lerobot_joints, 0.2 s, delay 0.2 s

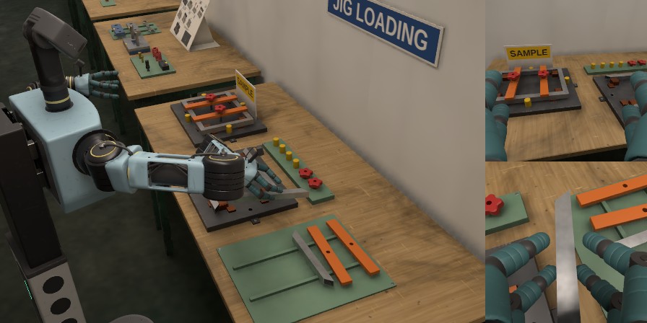R joints 98 58 -117 126 -146 89 23, 506 -297 124, 62 -45 -64, -58 -81 1, 29, tips 19 -22 131, 19 23 131, -19 16 133, -19 -16 132. L joints -28 15 67 134 -73 71 -136, 354 401 267, 90 -42 -12, -42 -91 1, 112, tips 19 66 131, 19 -66 131, -19 -66 131, -19 66 131. Torso joints 722. Base. Camera -237 -1208 966, 48 69 -54, 80 -60 -4
{"right_j1.pos": 98.1, "right_j2.pos": 58.1, "right_j3.pos": -116.5, "right_j4.pos": 126.4, "right_j5.pos": -146.4, "right_j6.pos": 88.9, "right_j7.pos": 22.8, "right_grip.pos": 26, "right_thumb_x.pos": 18.6, "right_thumb_y.pos": -22.2, "right_thumb_z.pos": 131.3, "right_index_x.pos": 18.6, "right_index_y.pos": 22.7, "right_index_z.pos": 131.1, "right_middle_x.pos": -18.6, "right_middle_y.pos": 16.0, "right_middle_z.pos": 132.8, "right_ring_x.pos": -18.6, "right_ring_y.pos": -15.8, "right_ring_z.pos": 132.0, "left_j1.pos": -28.4, "left_j2.pos": 15.4, "left_j3.pos": 67.2, "left_j4.pos": 134.5, "left_j5.pos": -73.0, "left_j6.pos": 71.3, "left_j7.pos": -135.6, "left_grip.pos": 100, "left_thumb_x.pos": 18.6, "left_thumb_y.pos": 66.1, "left_thumb_z.pos": 131.0, "left_index_x.pos": 18.6, "left_index_y.pos": -66.1, "left_index_z.pos": 131.0, "left_middle_x.pos": -18.6, "left_middle_y.pos": -66.1, "left_middle_z.pos": 131.0, "left_ring_x.pos": -18.6, "left_ring_y.pos": 66.2, "left_ring_z.pos": 131.0, "t1.pos": 722.4, "forward.pos": 0.0, "left.pos": 0.0, "turn_left.pos": 0.0}

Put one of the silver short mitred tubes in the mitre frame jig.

{"right_j1.pos": 94.4, "right_j2.pos": 52.9, "right_j3.pos": -118.9, "right_j4.pos": 131.6, "right_j5.pos": -155.6, "right_j6.pos": 81.8, "right_j7.pos": 19.9, "right_grip.pos": 26, "right_thumb_x.pos": 18.6, "right_thumb_y.pos": -22.2, "right_thumb_z.pos": 131.3, "right_index_x.pos": 18.6, "right_index_y.pos": 22.7, "right_index_z.pos": 131.2, "right_middle_x.pos": -18.6, "right_middle_y.pos": 6.7, "right_middle_z.pos": 129.8, "right_ring_x.pos": -18.6, "right_ring_y.pos": -6.1, "right_ring_z.pos": 128.8, "left_j1.pos": -28.5, "left_j2.pos": 15.1, "left_j3.pos": 66.9, "left_j4.pos": 134.4, "left_j5.pos": -73.1, "left_j6.pos": 71.3, "left_j7.pos": -136.1, "left_grip.pos": 100, "left_thumb_x.pos": 18.6, "left_thumb_y.pos": 66.1, "left_thumb_z.pos": 131.0, "left_index_x.pos": 18.6, "left_index_y.pos": -66.2, "left_index_z.pos": 131.0, "left_middle_x.pos": -18.6, "left_middle_y.pos": -66.2, "left_middle_z.pos": 131.0, "left_ring_x.pos": -18.6, "left_ring_y.pos": 66.2, "left_ring_z.pos": 131.0, "t1.pos": 724.7, "forward.pos": 0.0, "left.pos": 0.0, "turn_left.pos": 0.0}
